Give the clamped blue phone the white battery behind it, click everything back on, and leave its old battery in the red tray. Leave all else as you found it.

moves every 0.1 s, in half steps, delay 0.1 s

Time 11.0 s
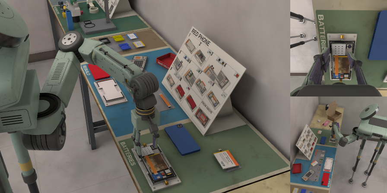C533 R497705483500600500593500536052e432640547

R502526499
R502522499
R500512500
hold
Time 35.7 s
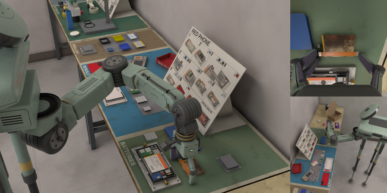C533 R528718467500600500534500406112e471660536

hold
hold
hold
R500480500
R497460500
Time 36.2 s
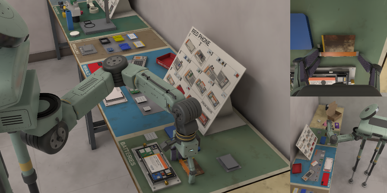C533 R528718467500600500534500406106e471660536

R483446500e487466502
R462450503e476470511
R431466504500498500500e458480524
R405488506e442490533
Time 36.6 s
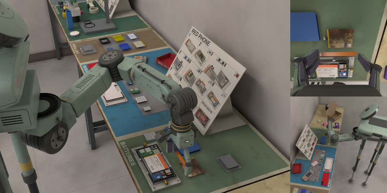C533 R523708467500600500534500406106e468655537

R396504507
R399510507
R422516505
R450522502
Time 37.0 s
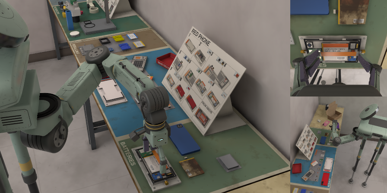C533 R502708468501600500535500406106e455655544

R476516501
R493506500
hold
hold
R500506500
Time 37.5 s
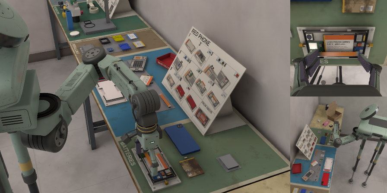C533 R498711469500600500535500406106e452656546

R498510501
R498512501500502500500
R500510500
hold
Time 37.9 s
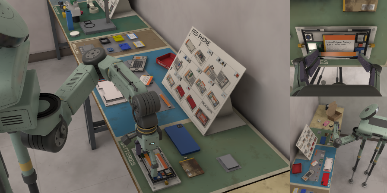C533 R497713469500600500534500406106e451657546

hold
R500502500500500500505
hold
hold
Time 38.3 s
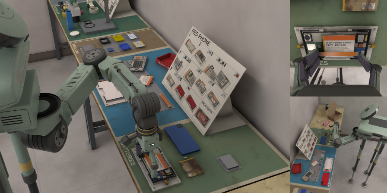C533 R498713469500600500534500406107e452658546

hold
hold
hold
R503488500500498500500
R503478500500498500481
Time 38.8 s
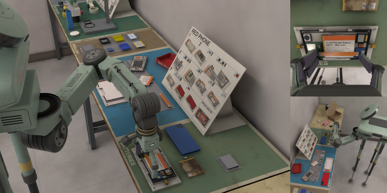C533 R498713469500600500534500406112e452658546

R503482500
hold
hold
R500500500
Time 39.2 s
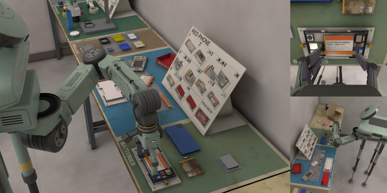C533 R498710469500600500535500406094e452656546

hold
hold
R500506500
R500512500
R500516500
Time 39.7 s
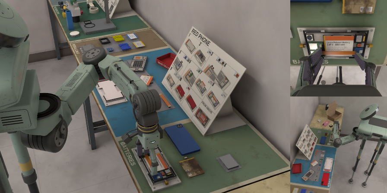C533 R498711469500600500535500406093e452657546

R500520500500500500503
R500528500e498504501
R500530500e500504500
R500526500e500510503
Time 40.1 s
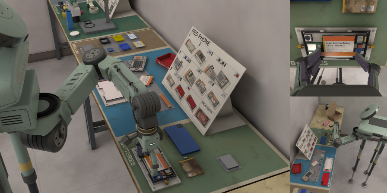C533 R498713469501600500535500406102e452657546

R500522500
R501510502
R500500503
R500500503
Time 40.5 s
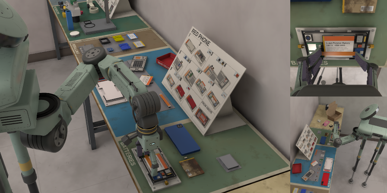C533 R498712469500600500535500406097e452656546

R500502500
hold
hold
R500484503500498500500
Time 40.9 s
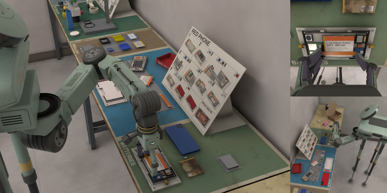C533 R498712469500600500535500406096e452657546

R500466507500492500500
R503460528500470500500
R504470549500446500460
R504484566500428500460e433472514
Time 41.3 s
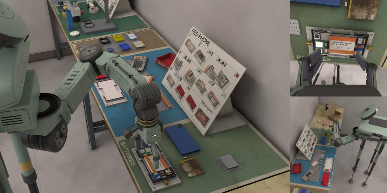C533 R498706473500600500548500412096e449654547

R505494574500422500460
R505498578500416500463
R506500575500416500500
R506502575501418502500
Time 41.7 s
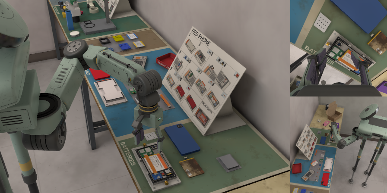C533 R499704488500600499588499452068e435650550

R506504575501420502500e448478501
R506508575502420499500
R505514571502424499500
R503514555502440499500
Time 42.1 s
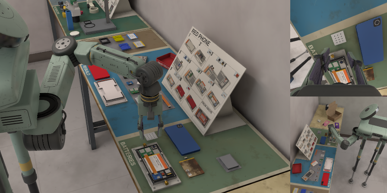C533 R501705503500600500600500508052e424647550

R503510538500458500500
R500504517500480500500
hold
hold
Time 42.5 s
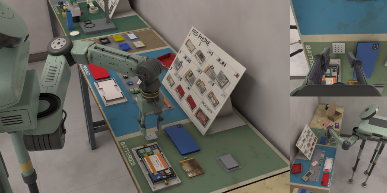C533 R501707510500600500594500534052e420646550

hold
R500512500500500500500
R500524500
R500532500
R500532500
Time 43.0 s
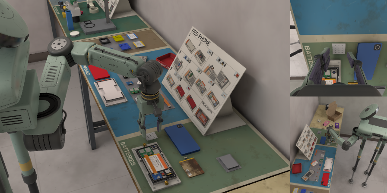C533 R501710510500600500594500533052e420648551

R500528500e503504500
R500520500e504502499
R500510500
R499504498500498500500
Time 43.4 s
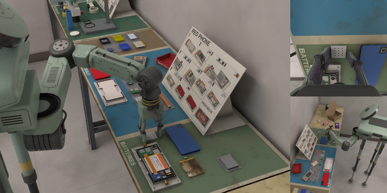C533 R501715510500600500594500533052e421649551

hold
hold
R500500500500500500480
hold
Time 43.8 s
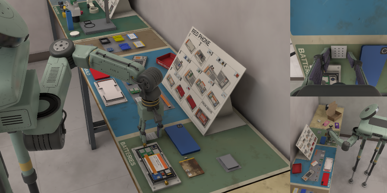C533 R501716510500600500594500534052e421649551

hold
hold
hold
hold
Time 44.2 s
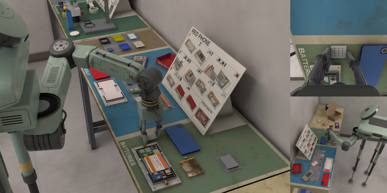C533 R501715510500600500594500534043e421649551

hold
hold
hold
hold
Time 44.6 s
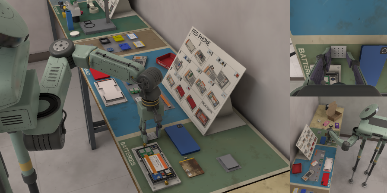C533 R501715510500600500594500534043e421649551

R500484500
R499464498
R499448488
R495446474
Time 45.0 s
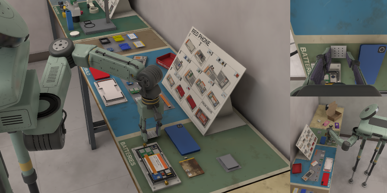C533 R501712510500600500594500534043e420648551

R491462444e519468489
R487484415e533470488
R486500403e543476488
R486508406500498500500e549484489
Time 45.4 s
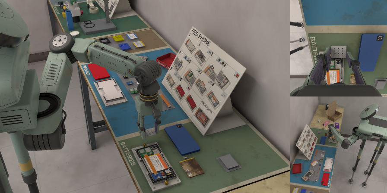C533 R499704499500600500594500534043e424642549

R489514431e538490492
R491518454e528496494
R497514480e512500499
R500506493
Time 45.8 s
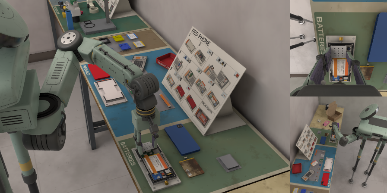C533 R497707484500600501594500535043e432639547

R500500500
hold
hold
R500508500
R500516500500502500500
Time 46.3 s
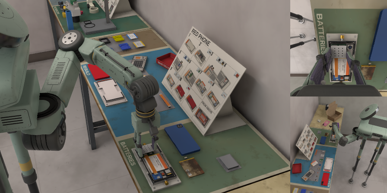C533 R497707483500600500594500535043e433639547

R500522500
R500520500
R500524500
R500530500
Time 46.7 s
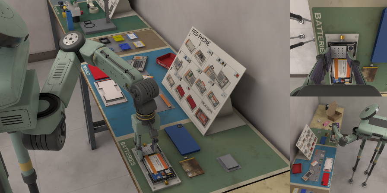C533 R497710483500600501594499534043e433640547

R500532500
R500528500
R500516500
R500506500
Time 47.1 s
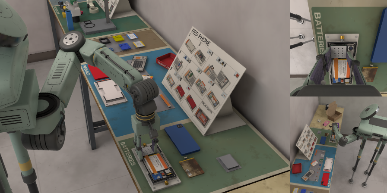C533 R497710483501600501594499535043e434641547

R500502500
hold
hold
R500502500498500501510
R500502500498500501508
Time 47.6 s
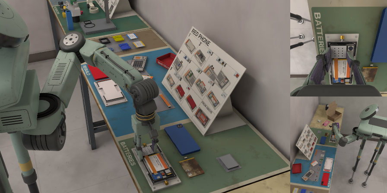C533 R497710483501600501594499534043e433641547

hold
hold
hold
hold
R505482504
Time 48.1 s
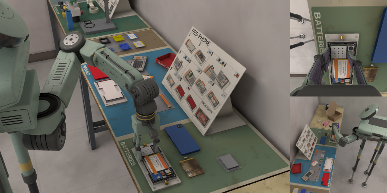C533 R497710483500600500594500534051e433641547

R515464511500500500536
R543466531
R570482551e522496493
R588494562e534504495
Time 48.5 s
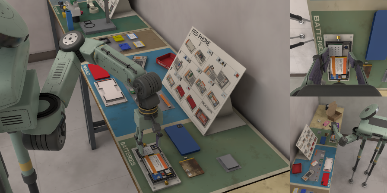C533 R501705486500600500594500534058e434640547

R594498567
R592510564502498499500
R585520562
R568522549
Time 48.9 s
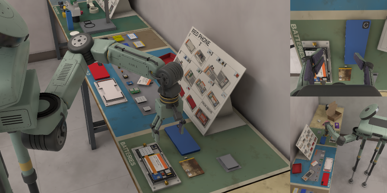C533 R519705499499600499594501535087e442643546

R546520533e526514495
R525512517e512504496
Re503498498
hold
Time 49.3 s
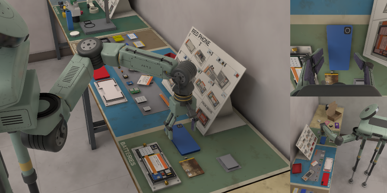C533 R529709507500600500594500535087e448646545

hold
R500512500
R500524500
R500530500
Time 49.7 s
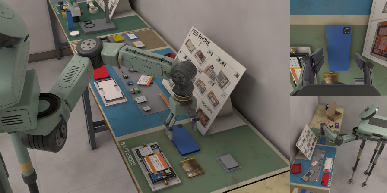C533 R530709507500600500594500535087e448646545

R500526500
R500522500
R500518500
hold
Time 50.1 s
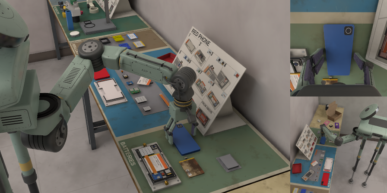C533 R529715507500600500594500535087e448649546

R500504500
hold
hold
R500500500500500500479
hold
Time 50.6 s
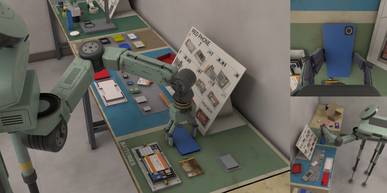C533 R530716507500600500594500535087e448650546

hold
hold
hold
hold
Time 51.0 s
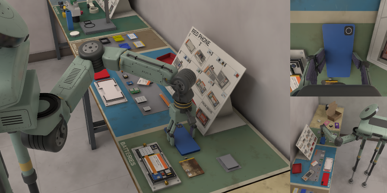C533 R530716507500600500594500535075e448650546

hold
hold
hold
hold
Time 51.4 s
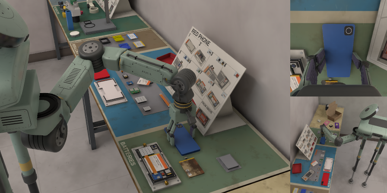C533 R530716507500600500594500535075e448650546

R500480500
R498460497
R489446486e492468493
R477448469e490466493
R457466445e488472494
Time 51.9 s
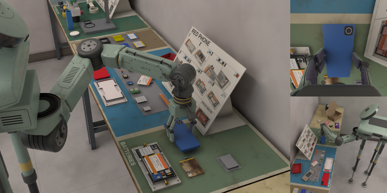C533 R529709505500600500594500535075e447646545

R442486424e485476496
R434500414
R432502411
R432506411
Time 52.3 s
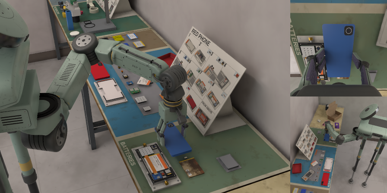C533 R518705492501600501594499535075e445641544

R438508419
R452512438e508488491
R468512457e508492494
R483510477e505496496
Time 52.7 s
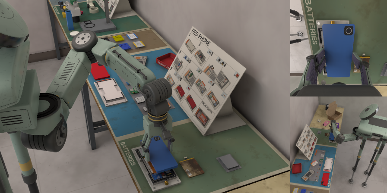C533 R506706476501600501594499535075e446638543

hold
R500500500
hold
R500502500
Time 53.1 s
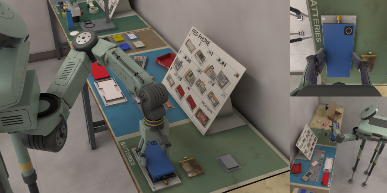C533 R504708473500600500594500535075e446637542

R500510500
R499520498
R499524498
R500524500
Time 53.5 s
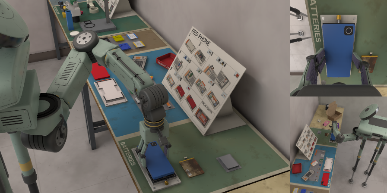C533 R503710473500600500594500535075e447638542

R500526500
R499528498
R499530498
hold
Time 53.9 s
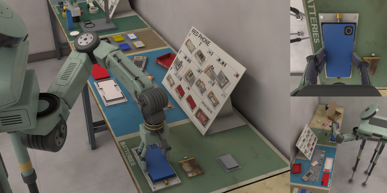C533 R504712473500600500594500535075e448639542

R500518500
R500506500
R499504498
hold
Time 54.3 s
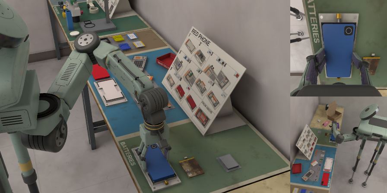C533 R504712473500600500594500535075e447639543

hold
R499504498500502500511
hold
hold
hold
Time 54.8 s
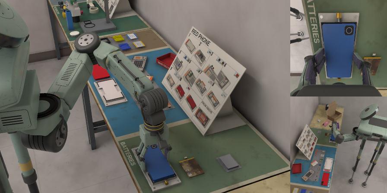C533 R503712472500600500594500534084e447640543

hold
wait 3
R503482500
R510466500
R532462496
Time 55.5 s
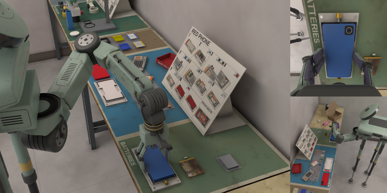C533 R504711473500600500594500534086e447639543

R555472494500500500479e537488480
R583482491e559494472
R594494490e568502467
R594506490e570512466
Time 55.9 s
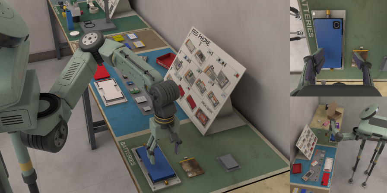C533 R514705471500600500594500534079e454637539

R587514490500500500500e563514468
R568516492
R546514496
R522508499
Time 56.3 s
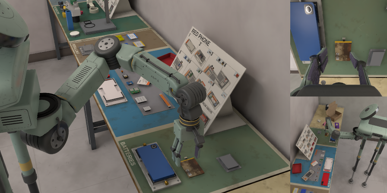C533 R532707469499600500594501534065e468640532

R507504500
hold
hold
R500510500
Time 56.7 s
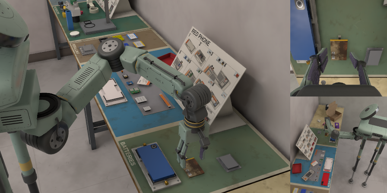C533 R535708469500600500594500535065e469641531

R500522500
R500530500
R502530499
R500526500
